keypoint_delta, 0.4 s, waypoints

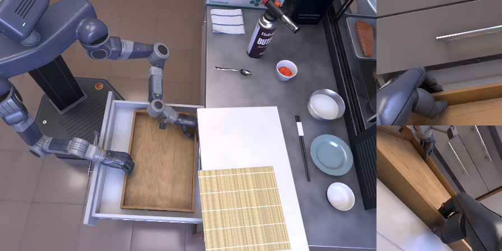R -199 1165 314, 33 91 -25, 94 -33 5, 6, tips 15 32 124, 22 53 125, 5 53 125, -12 54 121, -27 58 109. L 108 1158 463, 43 77 -47, -90 40 -16, 7, tips 15 -30 124, 20 -52 125, 3 -52 125, -12 -53 121, -28 -62 109. Camera 1637, 6 91 41, 100 -6 0

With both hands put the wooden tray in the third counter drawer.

R500500501495501500504498500t500497500i500503500m497502500r500503500l500502500 L499500500497502499506498501t500503500i500497500m500497500r500497500l500497500
